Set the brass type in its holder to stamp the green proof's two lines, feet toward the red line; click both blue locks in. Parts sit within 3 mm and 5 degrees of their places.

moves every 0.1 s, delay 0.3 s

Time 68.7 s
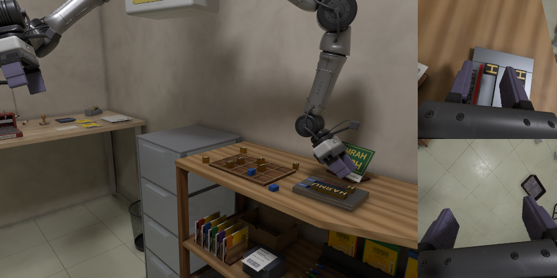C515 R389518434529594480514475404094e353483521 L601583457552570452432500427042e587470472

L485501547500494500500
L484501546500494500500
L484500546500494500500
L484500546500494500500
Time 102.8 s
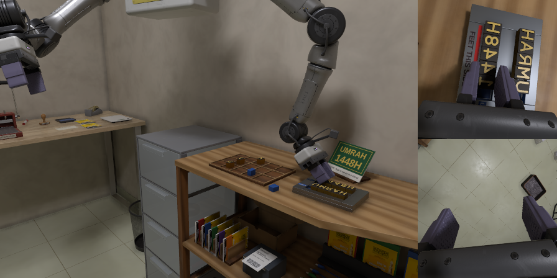C515 R389518434529594480514476404094e353483521 L590592464548572450428500431025e583479478

hold
hold
hold
L500492499
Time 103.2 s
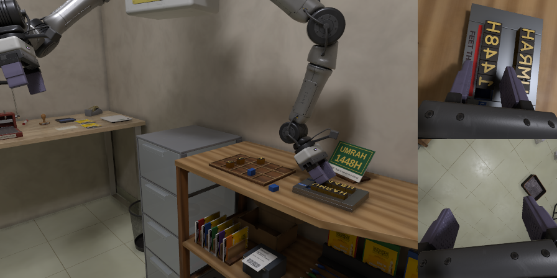C515 R389518434529594480514476404094e353483521 L590592464548572450428500431042e583479478

L499483500
L493480504
L485483509
L474489514500501500500
L467494517500501500500
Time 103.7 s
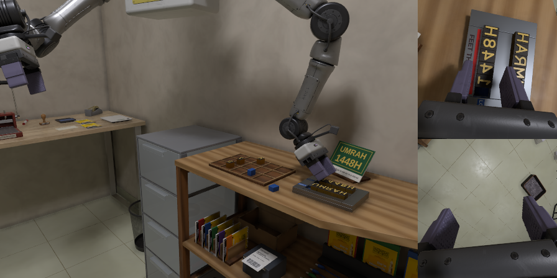C515 R389518434529594480514475404094e353483521 L590588464548572450428500431042e585476476

L460498522
L456500524500501500500
L454501525
L453501525e486521513
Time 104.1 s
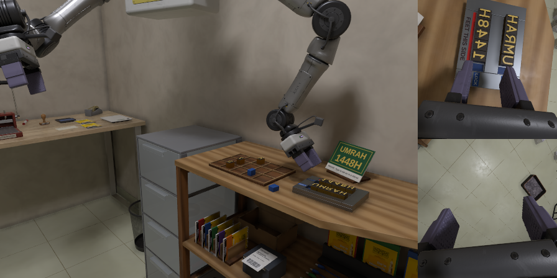C515 R389518434529594480514476404094e353483521 L578583470547573450427500431042e586474477

L454500525500501501500
L455500524
L460502522501501500500
L465504518
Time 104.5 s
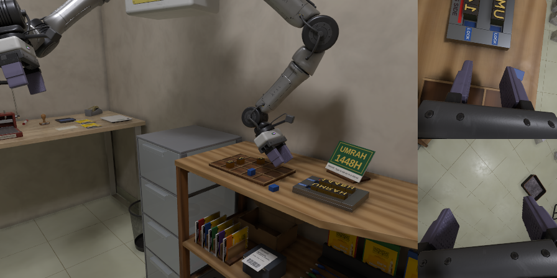C515 R389518434529594480514476404094e353483521 L558583481547573450427500432042e581483483

L474506513
L482508510
L490506505
hold
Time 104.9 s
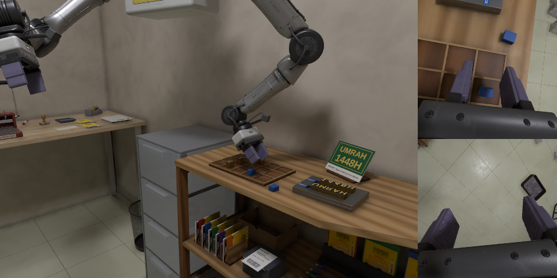C515 R389518434529594480514476404094e353483521 L541584490546573450426500433042e574491490

hold
hold
L500509500500501500500
L501517499
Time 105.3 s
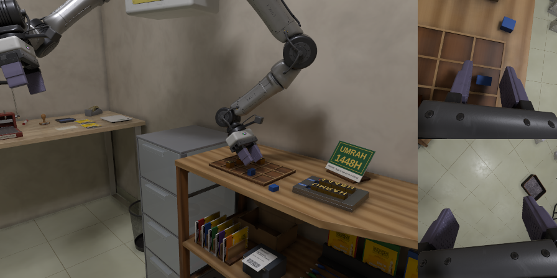C515 R389518434529594480514476404094e353483521 L537586492546573450426500433042e570495493

L500517499500501501500
L500512500
L500506500
hold
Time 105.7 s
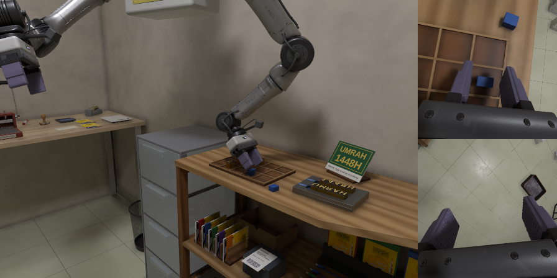C515 R389518434529594480514476404094e353483521 L538591492545573449425500434042e568496493

hold
hold
L500500500500500500460
L500500500500500500460
L500500500500500500460
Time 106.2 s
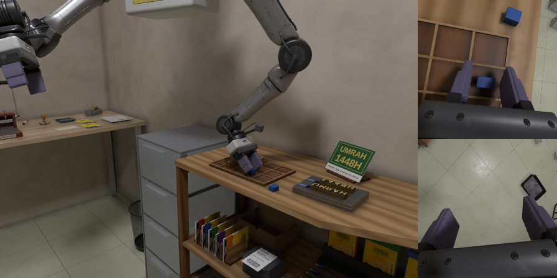C515 R389518434529594480514476404094e353483521 L538593492545573449425500434042e567498494

hold
hold
L500500500500500500466
hold
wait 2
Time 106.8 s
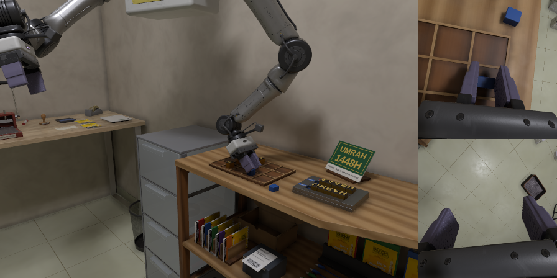C515 R389518434529594480514476404094e353483521 L538593492545573449425500434025e567498494

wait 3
L500493500
L501485499
L507478494
L515475488
L524480481500499499500
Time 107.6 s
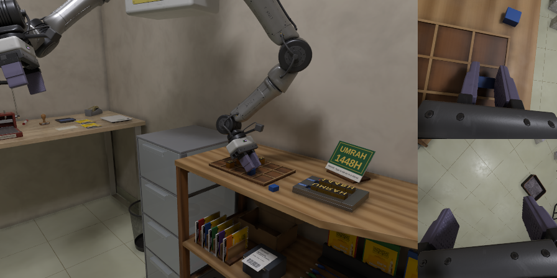C515 R389518434529594480514476404094e353483521 L537592492545574449425500434025e567497494

L530489475
L535496469500499500500
L540500466500498500500
L542500464
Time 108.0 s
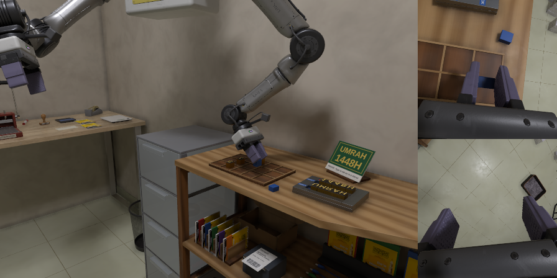C515 R389518434529594480514476404094e353483521 L544583487545573449425500433025e575490488

L540500465500499500500
L536502469500499500500e507483479
L531504474
L523507480500499500500
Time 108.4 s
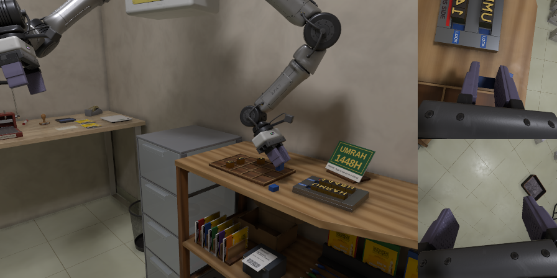C515 R389518434529594480514475404094e353483521 L560582473546573450427500432025e582481479

L516509486
L508507493
hold
hold
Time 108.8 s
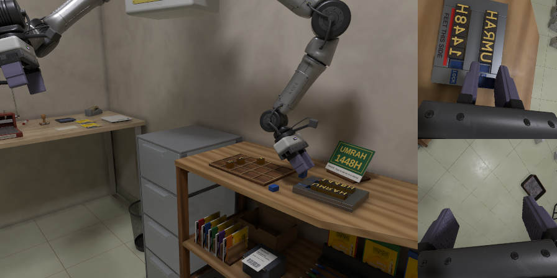C515 R389518434529594480514475404094e353483521 L574584461547573451428500431025e584475473

hold
hold
L501504499
L502507498
L503506497
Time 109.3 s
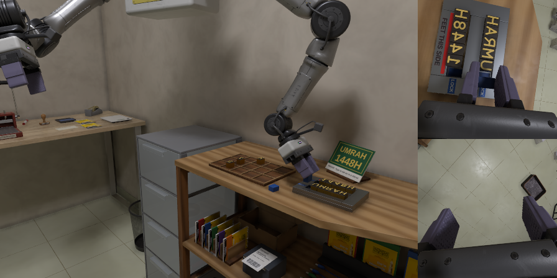C515 R389518434529594480514476404094e353483521 L576585459547573451428500431025e584476473

L504505496
L503506497
L500508499
L499509501
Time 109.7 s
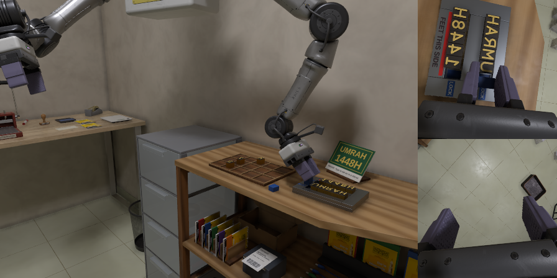C515 R389518434529594480514476404094e353483521 L576587458547573451428500431025e583477473

L499509501
L500506500
hold
hold
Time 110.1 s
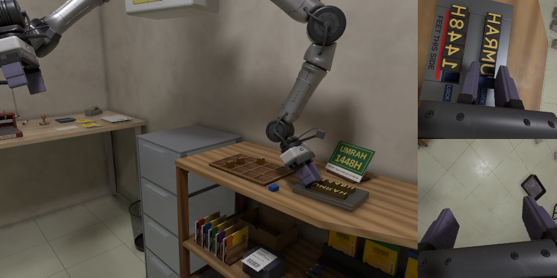C515 R389518434529594480514476404094e353483521 L577591458547573451428500431025e581480474

hold
L501504500
L501507499
L502509498
L503512498
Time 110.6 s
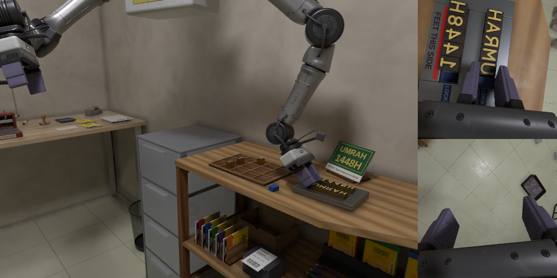C515 R389518434529594480514476404094e353483521 L577592458547573451428500431025e581481475

L503512498500499500500
hold
hold
hold
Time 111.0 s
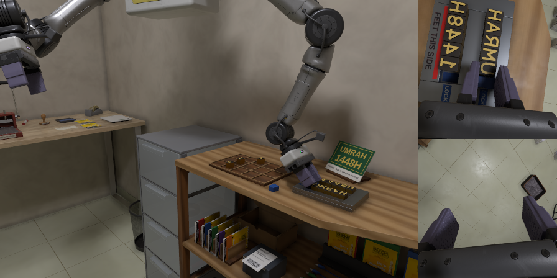C515 R389519434529594480514475404094e353483521 L577592458547573451428500431025e580481475

L501507499
L500503500
L500500500
L500499500
L500498500
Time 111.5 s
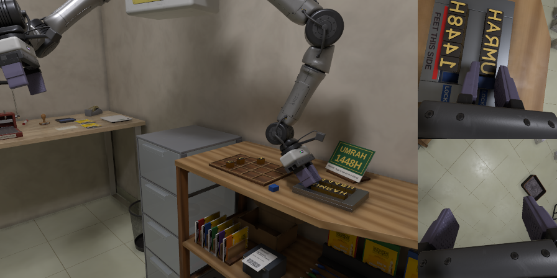C515 R389519434529594480514476404094e353483521 L577592458547573451428500431025e580481475

hold
hold
L500498500500499500518
hold
hold
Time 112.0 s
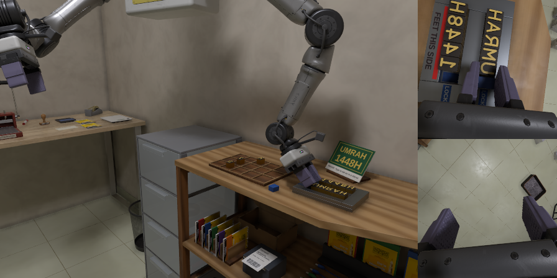C515 R389518434529594480514476404094e353483521 L577592458547573451428500431025e580481475

hold
L500501501501500501500
hold
L500500500500500500500
hold
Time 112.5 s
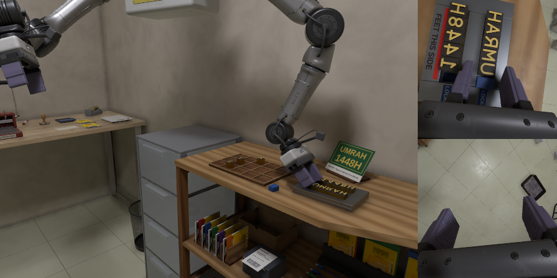C515 R389518434529594480514476404094e353483521 L577592458548573451428500430043e581480475

hold
L500492500500500500489
L500483500
L498478500504501503500
L495477500507502507500
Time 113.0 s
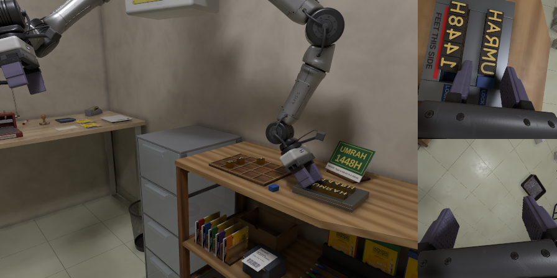C515 R389518434529594480514476404094e353483521 L577592458547573451428500431043e581480474

L491483500510503510500
L488493501512503511500
L484499503513504511500
L482502503514504512500
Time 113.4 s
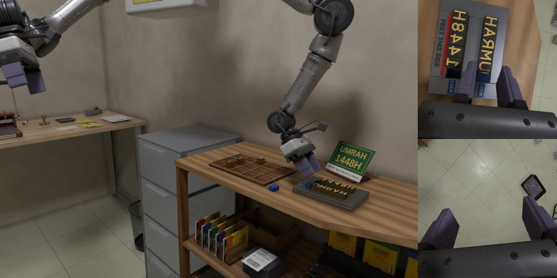C515 R389518434529594480514476404094e353483521 L576583458543578454427500432032e586471470

L482503503514503512500
L482503502513503511500
L481503503514504511500
L481503504514504511500
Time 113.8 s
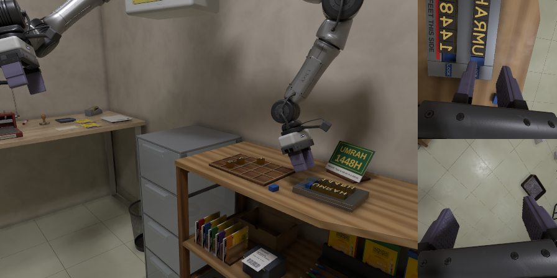C515 R389518434529594480514476404094e353483521 L569581459526591469423500436032e588464463

L482503503514504511500
L482504504515504510500
L484508503515503510500
L485514503514503510500
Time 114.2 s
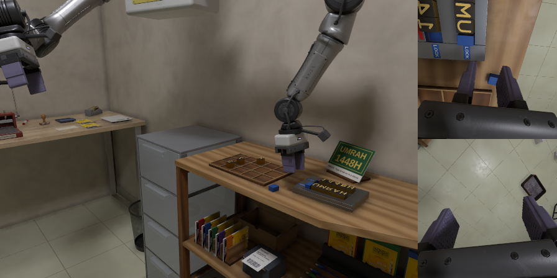C515 R389518434529594480514476404094e353483521 L561583460509599487420500440032e587461458

L488522503512503508500
L491526502509502506500
L495517500505501503500
hold
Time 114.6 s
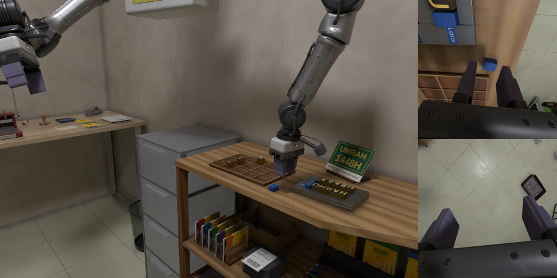C515 R389518434529594480514476404094e353483521 L555585462496600507417500444032e582463452

L502500500
L501500501500500500500
hold
L500502501
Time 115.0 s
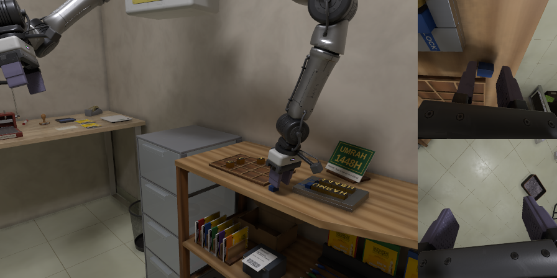C515 R389518434529594480514476404094e353483521 L552594462489598517416500446032e575469447

L500509500500501500500
L499515500
L498515500500501500500
L499511500
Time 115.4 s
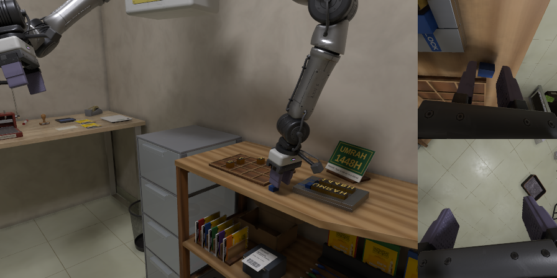C515 R389518434529594480514476404094e353483521 L552594462489598517416500446032e575469447

L501506500
hold
hold
L500500499
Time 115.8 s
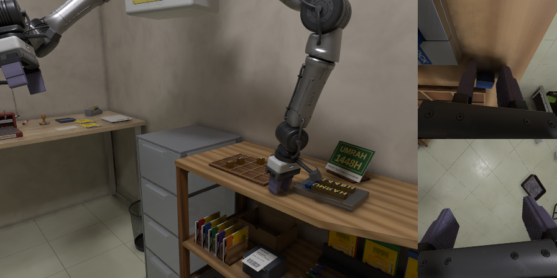C515 R389518434529594480514476404094e353483521 L552600462489598518415500447032e571474447

hold
hold
L500500500500500500468
hold
hold
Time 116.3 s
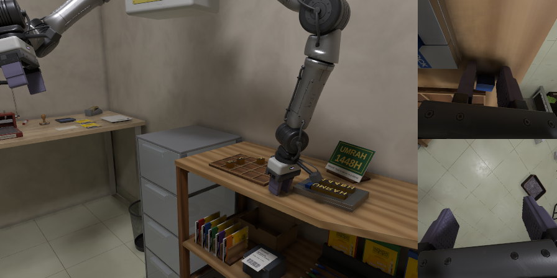C515 R389518434529594480514476404094e353483521 L552600462489598518415500447032e570474446

hold
hold
hold
hold
hold
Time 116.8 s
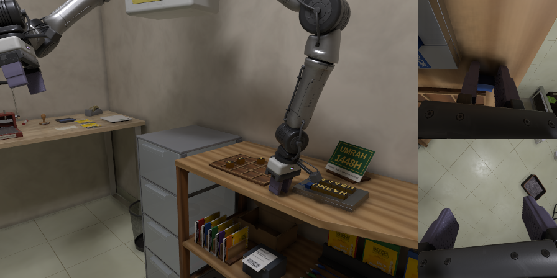C515 R389518434529594480514476404094e353483521 L552600462489598518415500447025e570474446

L500493500
L500484501
L503476502497500498500
L505470502494499496500
L508470501490498494500
L509475500487498492500
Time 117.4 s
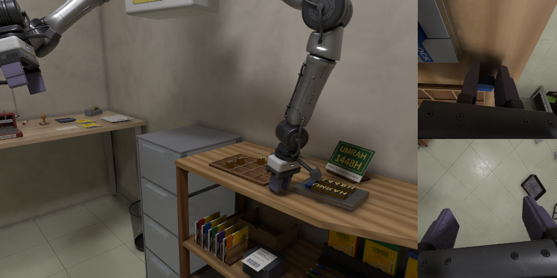C515 R389518434529594480514476404094e353483521 L552597462489598518415500447025e573472447

L512483501485498490500
L514491502484498490500
L515496502484497490500
L514497503484497490500
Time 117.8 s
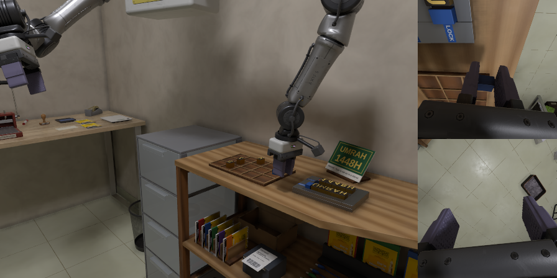C515 R389518434529594480514475404094e353483521 L555585463498600504416501445025e584462455

L514497503484498489500e501509514
L515497503485498489500
L515498503485497489500
L515498505485497489500
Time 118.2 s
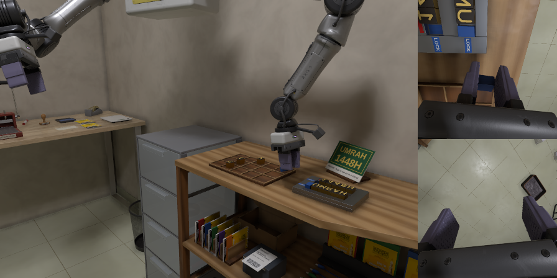C515 R389518434529594480514476404094e353483521 L561582463513597481419500442025e588463463

L514498505486498488500
L514498504486498488500
L514498504485497488500
L515498505485497488500
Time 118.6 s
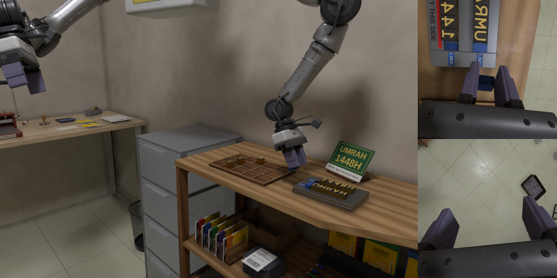C515 R389518434529594480514476404094e353483521 L568581465530587461421499439025e588467469

L514498504486498488500
L514498504486498488500
L514498504486497488500
L514498505486497488500
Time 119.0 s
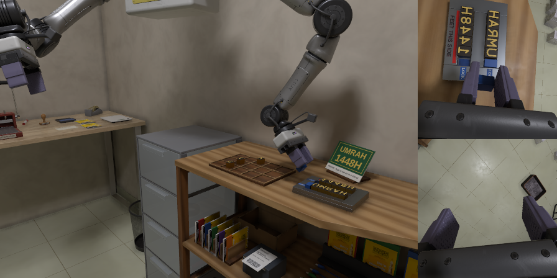C515 R389518434529594481514476404094e353483521 L574580467546570445423500436025e586474477

L512500504486498487500
L510504504487498487500
L507509504488497489500
L506513503490497491500
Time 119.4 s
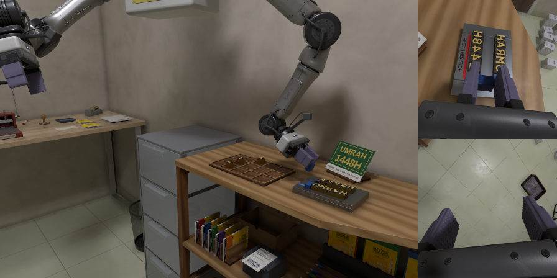C515 R389518434529594480514476404094e353483521 L580579469559547434426500433025e582482485

L503512502494499494500
L501507501497500497500
L501502500
hold
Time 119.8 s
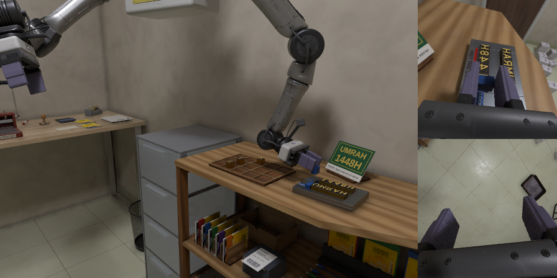C515 R389518434529594481514476404094e353483521 L584582470567524430428500431025e573492493

hold
L501500499
L502501498
L502504498
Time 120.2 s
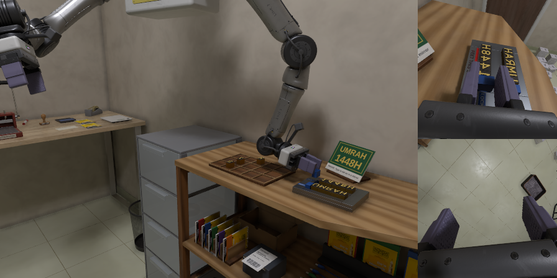C515 R389518434529594480514476404094e353483521 L584584470568520429428500431025e569495494

L501506499
L502506498
L504505496
L503506496
